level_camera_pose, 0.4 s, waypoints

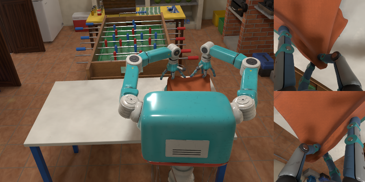R 407 891 1465, -1 100 8, -2 -8 100, 2, tips 0 -4 121, 84 0 118, 0 11 121, -75 0 122. L 197 893 1457, 0 100 8, 1 8 -100, 2, tips 0 3 118, 84 0 118, 0 -12 123, -76 0 121. Base. Camera 1055, -3 56 83, 100 5 0
R602723616499600508498492600002t500500500i500500500m500500500r500500500 L549723614500600508501508400002t500500500i500500500m500500500r500500500 B500500500

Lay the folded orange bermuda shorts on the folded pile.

R601736635500599515498485599000t500529473i501500499m500461461 L548737633500599515502515401000t500476478i501500499m500542456
